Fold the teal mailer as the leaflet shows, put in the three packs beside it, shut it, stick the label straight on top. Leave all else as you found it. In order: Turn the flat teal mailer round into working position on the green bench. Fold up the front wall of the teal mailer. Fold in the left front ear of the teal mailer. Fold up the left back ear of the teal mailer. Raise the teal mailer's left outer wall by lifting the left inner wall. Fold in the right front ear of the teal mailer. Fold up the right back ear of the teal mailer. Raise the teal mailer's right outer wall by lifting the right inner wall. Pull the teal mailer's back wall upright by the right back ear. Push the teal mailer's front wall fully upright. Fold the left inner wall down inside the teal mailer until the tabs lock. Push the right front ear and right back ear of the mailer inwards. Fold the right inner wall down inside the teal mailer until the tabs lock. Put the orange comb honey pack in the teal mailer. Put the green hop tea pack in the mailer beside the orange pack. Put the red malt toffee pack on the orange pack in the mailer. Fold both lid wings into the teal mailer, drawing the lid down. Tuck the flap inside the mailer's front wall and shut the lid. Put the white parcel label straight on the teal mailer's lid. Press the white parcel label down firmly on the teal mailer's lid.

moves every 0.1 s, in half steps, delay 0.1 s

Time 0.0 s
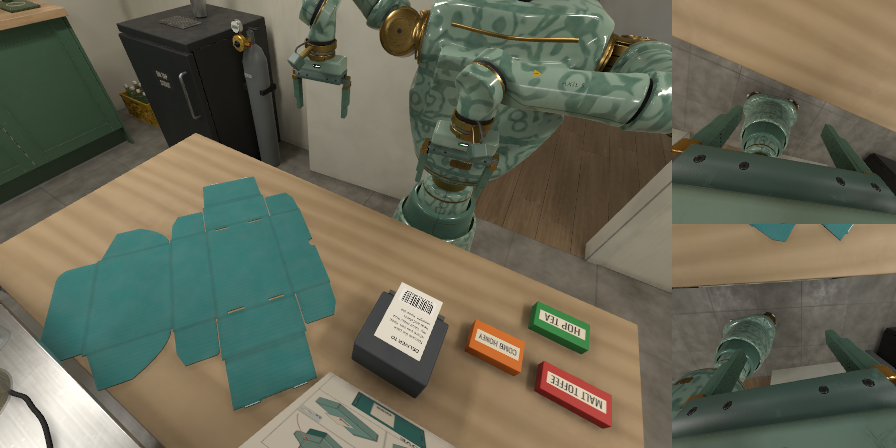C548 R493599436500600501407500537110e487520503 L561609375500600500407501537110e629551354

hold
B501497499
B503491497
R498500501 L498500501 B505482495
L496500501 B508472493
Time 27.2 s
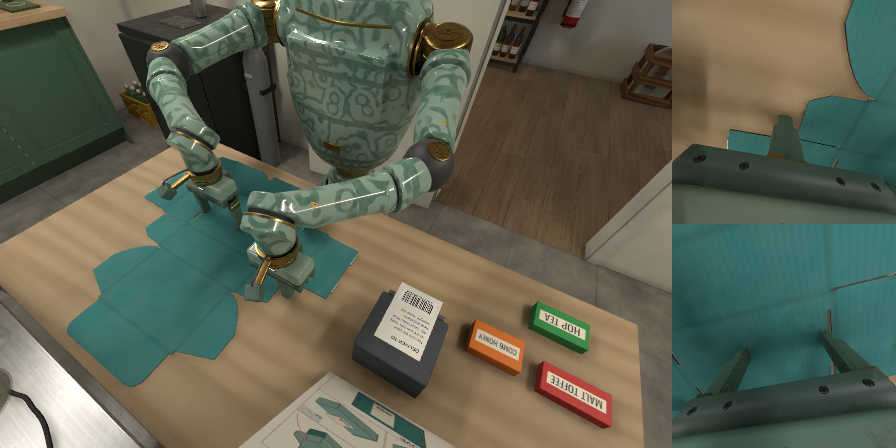C548 R436638377501600499414502551099e403576442 L480640328503600498414504551000e542585362

L486500507
L483500506
L483500506
R499524503 L485502505
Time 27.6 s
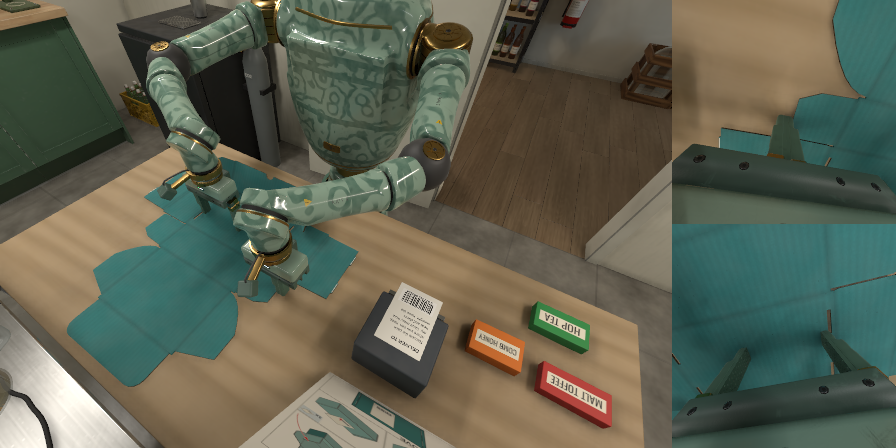C548 R436638377501600499414502551099e403576442 L477640330503600498414503551000e540585362

L487502505
hold
hold
L492498503
L494490502
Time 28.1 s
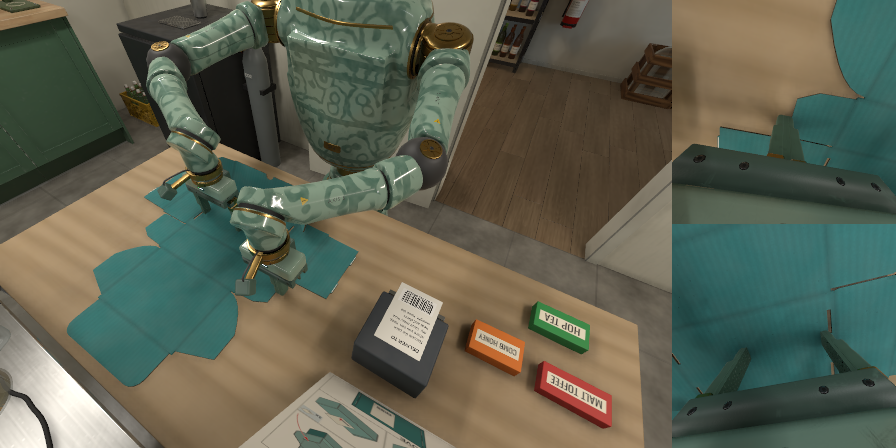C548 R436638377501600499414502551098e403576442 L477640330504600498414505551000e538585363

L492480503
L489470504
L482464508
L475458513
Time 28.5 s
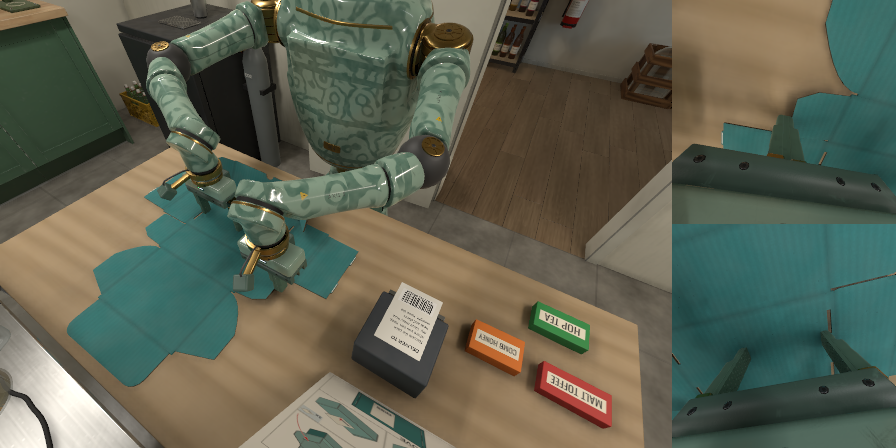C548 R436638377501600499414502551099e403576442 L476636330504600498414505551000e539582362

L464458519
L455464524
L448474528
L443488532
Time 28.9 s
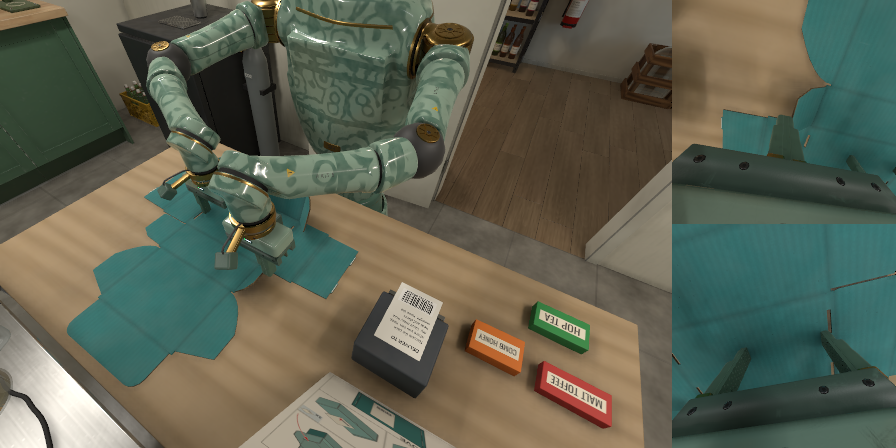C548 R436638377501600499414502551099e403576442 L471626333504600498414504551000e534577362

L443502532
L447512529
R499524503 L453518525
L461532522
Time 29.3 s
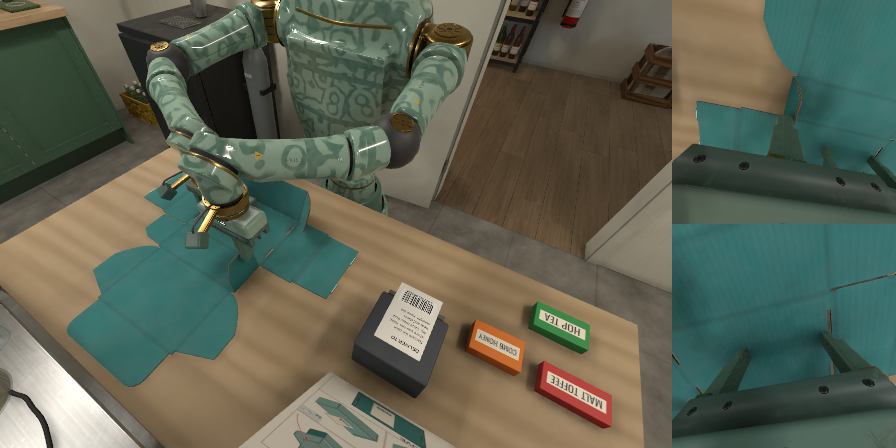C548 R436638377501600499414502551099e403576442 L459625340503600498414504551000e524575366

L472542516
L480544509
L489544504
L496538499
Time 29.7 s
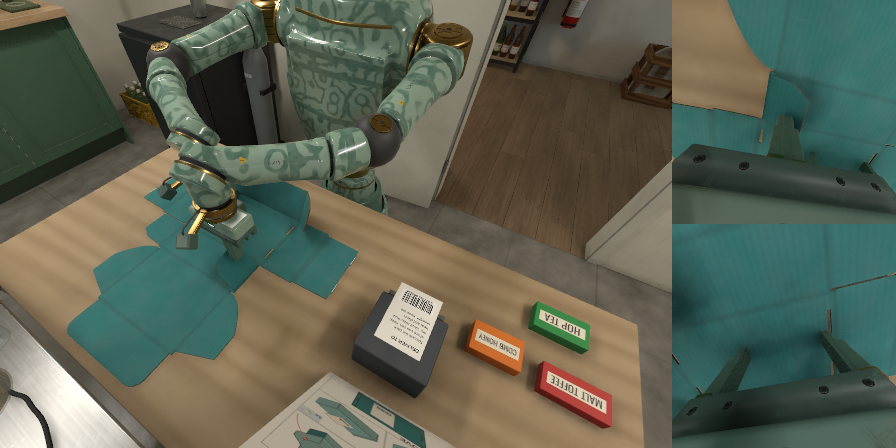C548 R436638377501600499414502551099e403576442 L452633344503600498414504551000e518579371

L499524498
hold
hold
hold
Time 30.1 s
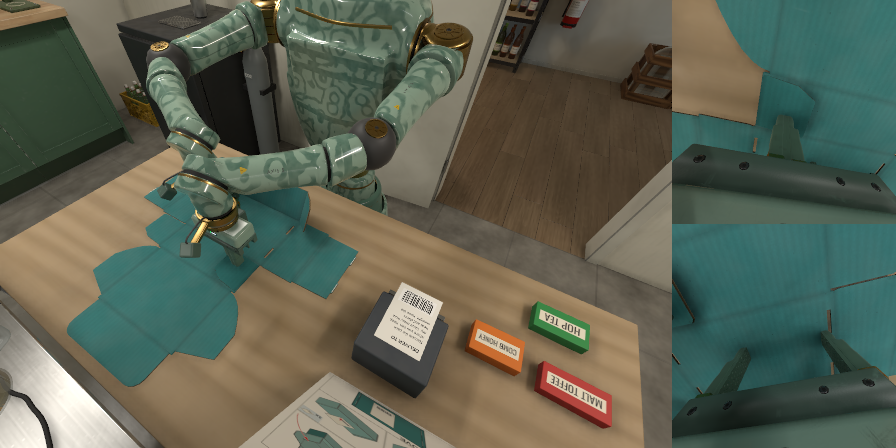C548 R436638377501600499414502551099e403576442 L452638345503600498414503551000e517581372

hold
L501504496
L500506494
hold
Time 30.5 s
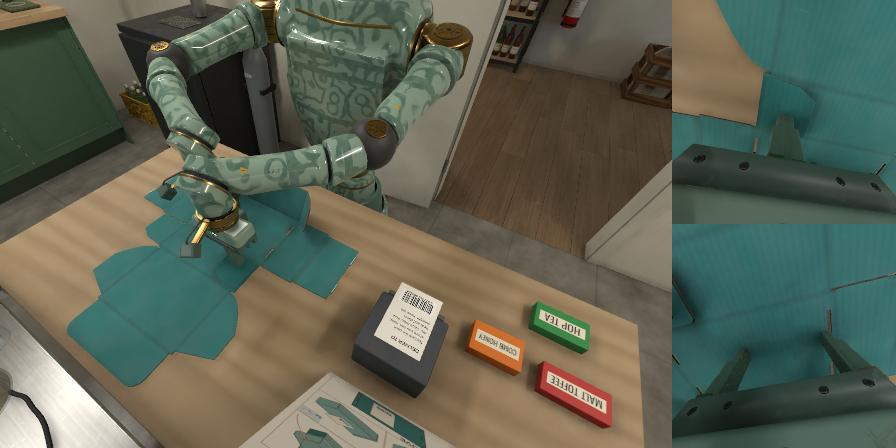C548 R436638377501600499414502551099e403576442 L452638344503600498414503551000e517581372

hold
L506458494
L514414491
L531408491
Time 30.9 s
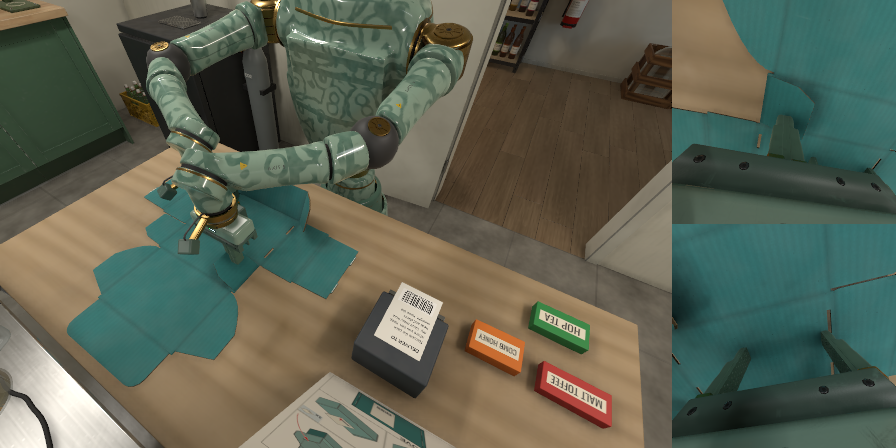C548 R436638377501600499414502551099e403576442 L453631344503600498414503551000e518580371

L552426492
L576452488
L595476488
L604500487
